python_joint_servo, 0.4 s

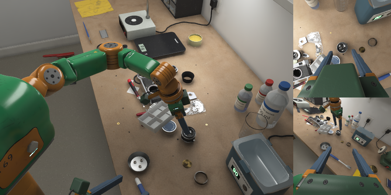R joints 116 33 -127 118 -59 0 -31, 374 76 186, 23 85 -47, 97 -17 18, 70. L joints 44 73 -35 100 64 -88 50, 400 382 96, 30 17 -94, 52 -85 1, 63. Torso joints 756. Camera 526 -137 783, -31 60 -74, 89 45 0
right.servo_j([2.026, 0.579, -2.211, 2.051, -1.038, -0.002, -0.546])
right.gripper.move(0.070)
left.servo_j([0.766, 1.282, -0.609, 1.751, 1.124, -1.541, 0.870])
left.gripper.move(0.063)
torso.move(0.756)

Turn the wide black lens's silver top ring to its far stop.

right.servo_j([2.027, 0.578, -2.211, 2.051, -1.037, -0.002, -0.546])
left.servo_j([0.940, 1.271, -0.549, 1.778, 1.187, -1.775, 0.851])
